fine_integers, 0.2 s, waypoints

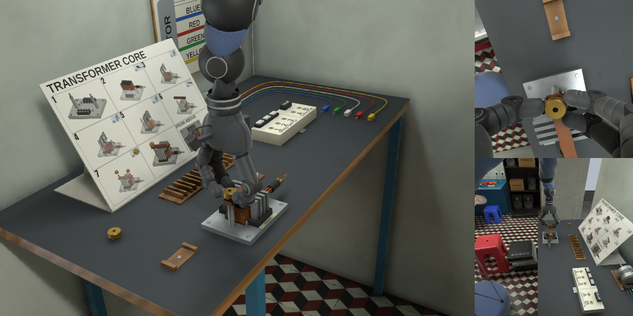R 550 -477 900, 0 0 -100, 25 -97 0, 23, tips 0 -24 159, 15 22 160, -15 22 160. Camera 833 262 1390, -34 -82 -46, -92 40 -5
54971,-47701,89994,-31153,-3911,54,2286,0,-2384,15885,1517,2154,15990,-1517,2152,16004

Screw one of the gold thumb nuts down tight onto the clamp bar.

54840,-47711,90013,-30051,-8792,19,2283,0,-2330,15879,1517,2164,15982,-1517,2085,15992
